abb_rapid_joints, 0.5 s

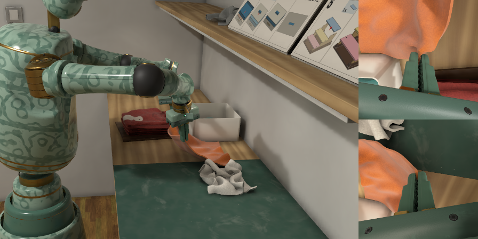R joints 109 33 -111 99 -109 71 -62, 538 -118 136, 15 16 -97, -94 -30 -19, 2. L joints 81 24 -73 94 101 -113 -8, 550 87 134, 19 -4 -98, -92 34 -19, 4. Torso joints 272. Base. Camera 219 -1402 693, 21 91 -35, 98 -21 5
T_ROB_R: MoveAbsJ [109.1,32.8,-111.1,99.1,-109.1,71.2,-61.9], vmax, fine, tool0;
T_ROB_R: g_MoveTo 2.5;
T_ROB_L: MoveAbsJ [81.2,24.3,-73.4,93.7,101.2,-112.8,-8.4], vmax, fine, tool0;
T_ROB_L: g_MoveTo 3.5;
Set_torso [271.7];
Set_base [0.0,0.0,0.0];

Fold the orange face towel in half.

T_ROB_R: MoveAbsJ [116.5,40.0,-108.5,113.3,-109.7,76.8,-50.8], vmax, fine, tool0;
T_ROB_R: g_MoveTo 0.0;
T_ROB_L: MoveAbsJ [88.1,31.6,-74.1,109.7,111.9,-114.9,10.4], vmax, fine, tool0;
T_ROB_L: g_MoveTo 0.0;
Set_base [-0.2,-0.2,0.0];
